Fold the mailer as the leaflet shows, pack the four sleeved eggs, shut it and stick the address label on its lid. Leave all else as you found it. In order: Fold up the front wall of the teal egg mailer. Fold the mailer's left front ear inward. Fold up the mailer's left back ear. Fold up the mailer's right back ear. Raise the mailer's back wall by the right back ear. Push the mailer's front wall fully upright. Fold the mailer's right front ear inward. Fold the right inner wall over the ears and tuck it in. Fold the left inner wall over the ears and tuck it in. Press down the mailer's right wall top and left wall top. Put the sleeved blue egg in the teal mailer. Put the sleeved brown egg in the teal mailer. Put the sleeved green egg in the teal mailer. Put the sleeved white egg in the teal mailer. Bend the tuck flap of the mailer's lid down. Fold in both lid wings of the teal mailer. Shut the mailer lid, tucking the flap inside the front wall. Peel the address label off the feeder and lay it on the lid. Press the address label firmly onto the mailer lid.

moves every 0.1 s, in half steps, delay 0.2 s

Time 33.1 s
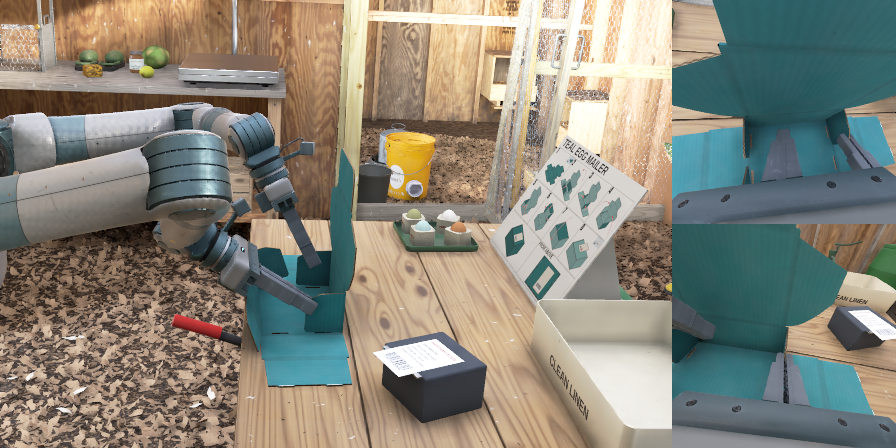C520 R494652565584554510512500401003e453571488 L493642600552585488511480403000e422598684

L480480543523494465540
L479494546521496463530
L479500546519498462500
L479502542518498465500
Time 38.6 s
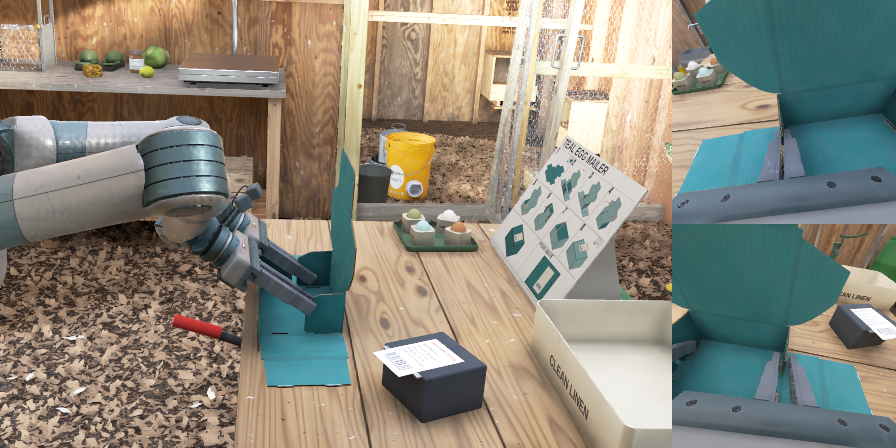C520 R491649565580559511513500401016e451567485 L493660615581558509511500401003e417610691

R452458483506500543500
R453462482507500548500
R453464482507498548500
R454472479507498548500
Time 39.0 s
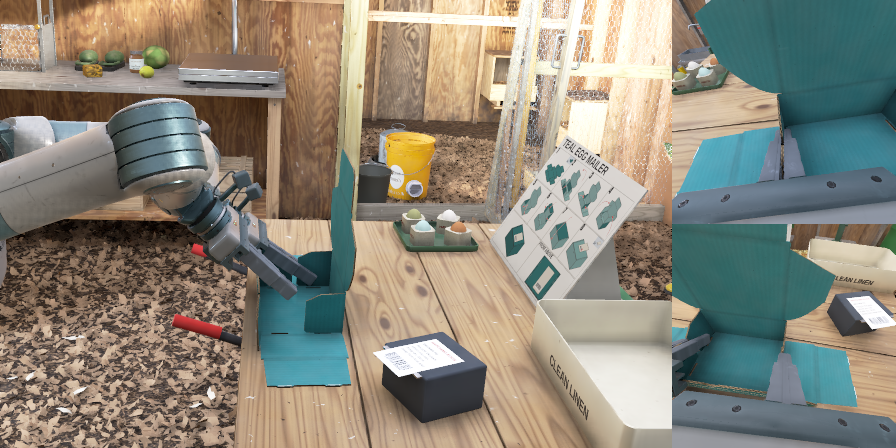C520 R483642562565575513512506401000e444557476 L493660615581558509511500401003e417610691

R452482476507496548500
R451494472507494548500
R450500470507492548500
R452508469507492548500
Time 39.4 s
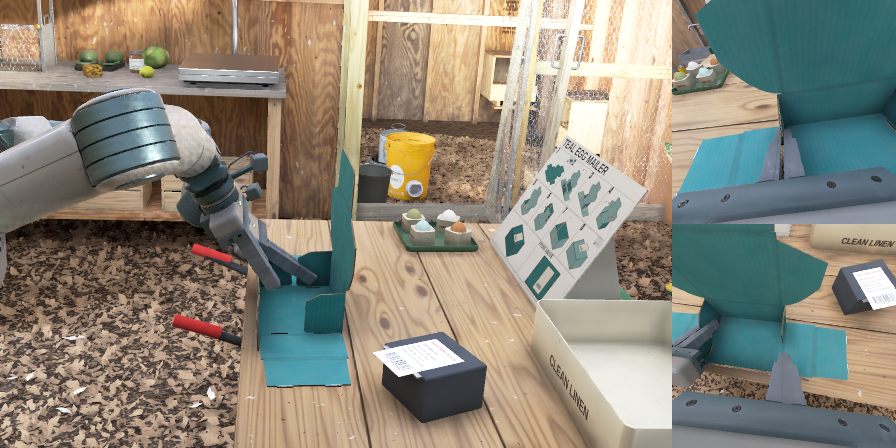C520 R475639558541590517512513402000e438555465 L493660615581558509511500401003e417610691

R456526471506494543500
R463550476505494535500e506546472
R475574483502496522500e515546486
R490584492e521546499
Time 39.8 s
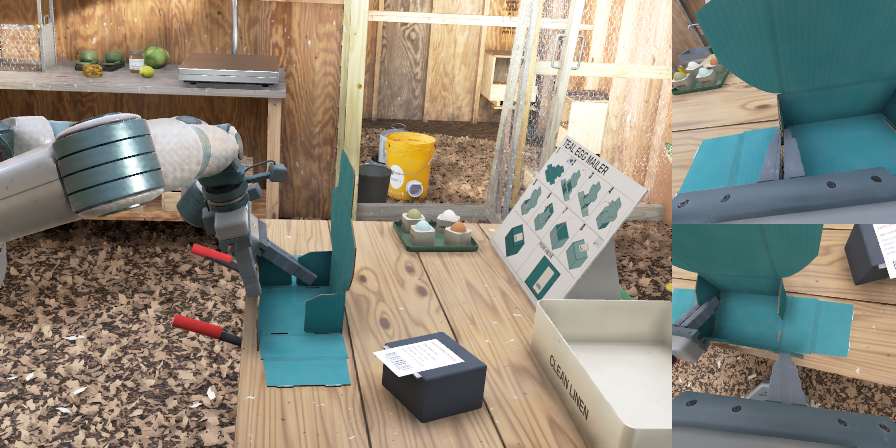C520 R468643553516596522511520403000e437562457 L493660615581558509511500401003e417610691

R525564494502500506500e523542509
R557534500502500506500
R578508515504498510500
R578500538503498512500
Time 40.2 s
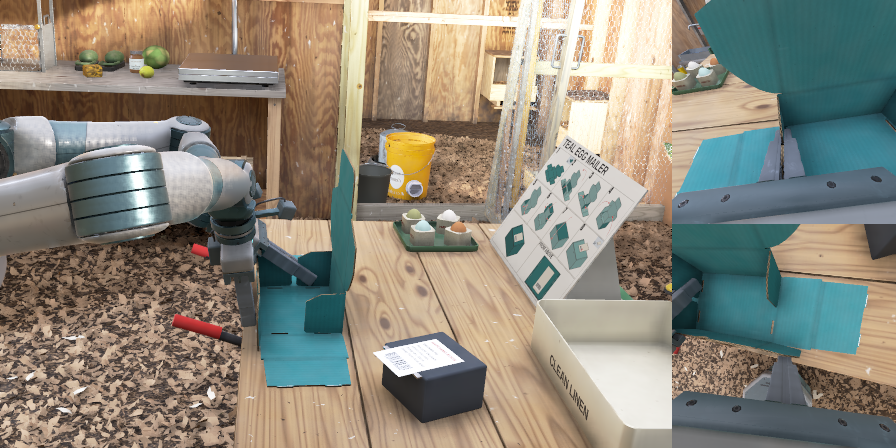C520 R470654552510597523511522403000e440568457 L493660615581558509511500401003e417610690

R564500564500496514500 L497502499
R542500585496496517500e551510607
R510498595493496519500e547502619 L496502500499504498500
R483496593490496518500
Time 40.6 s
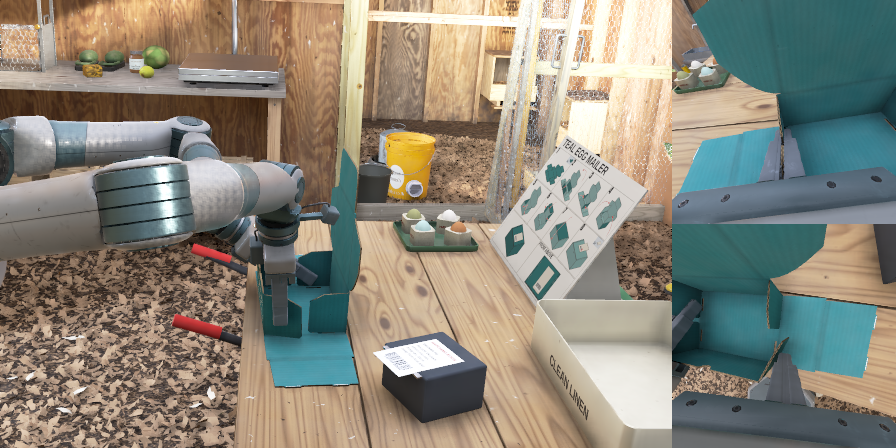C520 R482654560500597523511523403000e447572469 L493660615581558511513500401003e418610690

R464496575491498513500
R457498551492498505500
R467498526
R480498510
